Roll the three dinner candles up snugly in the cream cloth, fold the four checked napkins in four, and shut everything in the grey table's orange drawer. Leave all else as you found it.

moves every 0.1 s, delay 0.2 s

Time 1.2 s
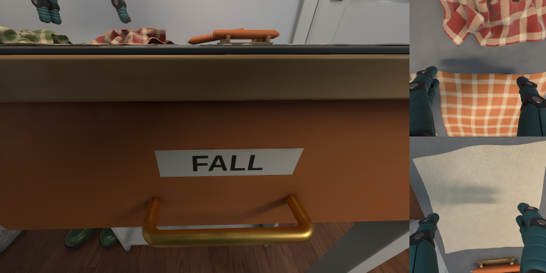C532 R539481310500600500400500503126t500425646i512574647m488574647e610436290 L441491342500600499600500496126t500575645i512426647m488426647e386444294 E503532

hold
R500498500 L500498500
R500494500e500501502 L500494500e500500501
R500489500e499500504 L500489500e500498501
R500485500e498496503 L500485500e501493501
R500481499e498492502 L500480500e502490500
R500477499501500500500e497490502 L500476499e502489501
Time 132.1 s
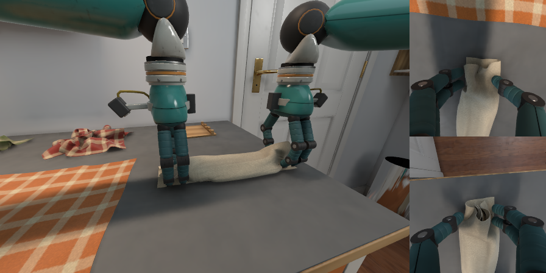C520 R541540321499600500526501403046t500468645i512531647m488531646e612481292 L487540306500600500474500597046t500532645i512469646m488469647e416474283 E488520

R500498500t500495500i500505500m500505500 L500498499t500505500i500495500m500495499
R500496500 L499495499
R501491500 L498490500m500497500
R502487500 L498487500
R502485500 L499485499e499488500
R502484501 L498484499
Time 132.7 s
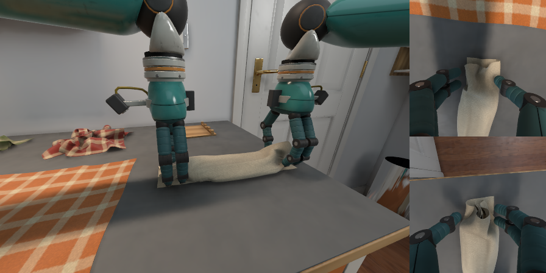C520 R541538321499600500526501403055t500464645i512535647m488535646e612480292 L486538306500600500474500597054t500536645i512465646m488465646e415472282 E488520

R502481500 L498481499
R502479498e501486500 L499480497
R502478496 L499477496
R503476496 L499476495
R503478496 L500478495
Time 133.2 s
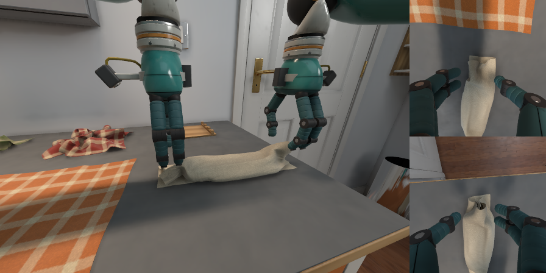C520 R542527322499600501527501404055t500463645i512536647m488536646e612473294 L485527307500600500473500596055t500536645i512464646m488464646e414465283 E488520

R502483497 L500483496
R501490498 L500490498
L500496499
hold
hold
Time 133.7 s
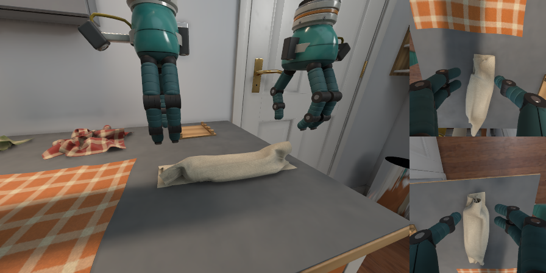C520 R544518319499600501526501403055t500463645i512536647m488536646e614469291 L485518303500600500474500597055t500536645i512464646m488464646e413461282 E488520

R494501499t500497500i500502500m500503500 L497500500
R489502498t500489500i500511500m500511500 L494500499
R485504498t500481500i500519500m500519500 L491501498
R482504498t500482500i500518500m500518500 L490501497
R481504498 L489500497
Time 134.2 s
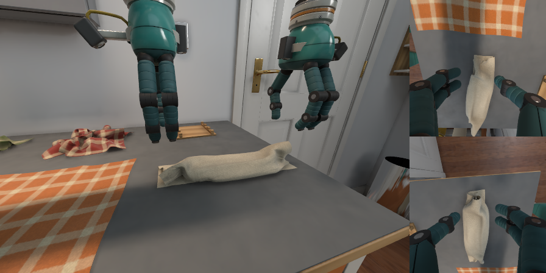C520 R542518318499600500526501403058t500462645i512537647m488537646e612470292 L484518303500600500474500597055t500536645i512464646m488464646e412461281 E488520

R480505498 L488500497
R479505497 L487501497
R478505497 L486501497
R479506497 L486501497
R481507497 L487501497
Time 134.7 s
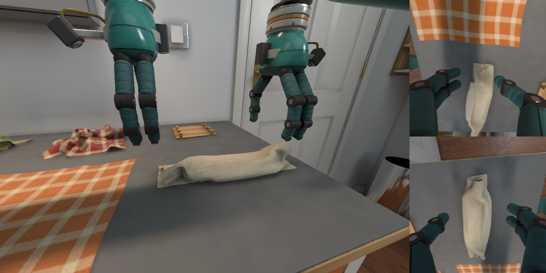C520 R531521317500600500526500403097t500442645i512556647m488556647e604474299 L478518301500600500474500597055t500536645i512464646m488464646e406461278 E488520

R484507498 L487500497
R486508498 L487500497
R488509498 L488501497
R489511498 L489501497
R490513498 L489500498
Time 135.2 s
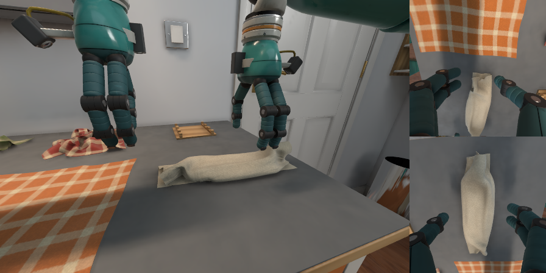C520 R521525315500600500526500403097t500442645i512556647m488557647e595478303 L470519300500600500474500597055t500536645i512464646m488464646e400461274 E488520

R492514498 L491500498
R494514498 L493500498
R496514499 L495500498
R498514500 L497500499
R499514500
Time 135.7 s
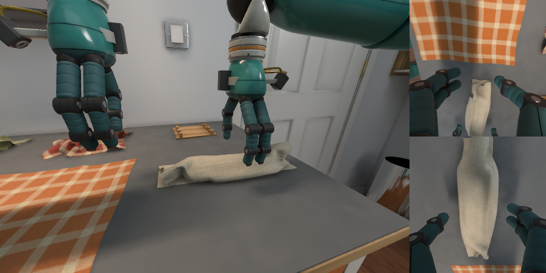C520 R516532314500600500526501403097t500442645i512556647m488557647e591483304 L465519298500600500474500597055t500536645i512464646m488464646e395461271 E488520

R500513500
R500512500
R500511500
R500508500t500502500
R500504501t500506500i500498500m500497500
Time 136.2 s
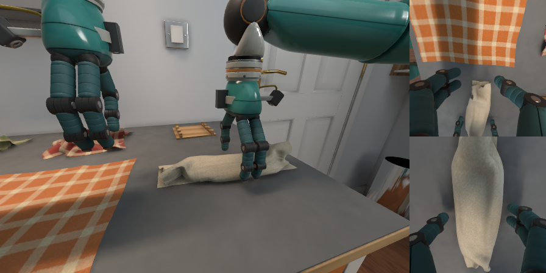C520 R516539314500600500526501403097t500442645i512556647m488557647e591487304 L464519298500600500474500597055t500536645i512464646m488464646e394461271 E488520

R500501502t500504500
Ri500499500m500498500
R500500501t500504501i500496501m500496501
R499500502t500502500i500496500m500495500
R499499502t500502500
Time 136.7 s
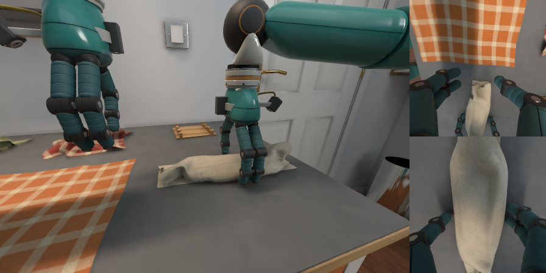C520 R516541315500600500526501403091t500446645i512555647m488554647e591488304 L464519298500600500474500597055t500536645i512464646m488464646e394461271 E488520

Rt500501500i500497500m500496500
R500499501t500502500i500496500m500495500
R500500502m500495500
R500499502t500503500i500496500m500495500
R499499502t500503500i500496500m500495500
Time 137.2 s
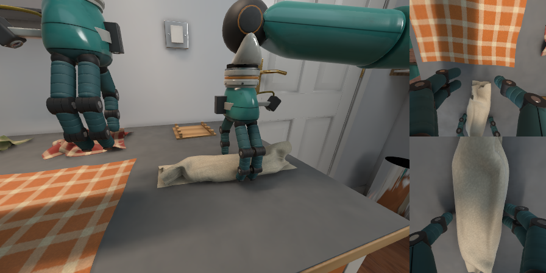C520 R515541315500600500526501404083t500449646i512550647m488548647e590487304 L464519298500600500474500597055t500536645i512464646m488464646e395461271 E488520

Rt500507500i500496500m500495500
R499500502t500503500i500496500m500495500
R500499502t500502500i500496500m500496500
R500499501t500502500i500496500
Rt500504500i500496500
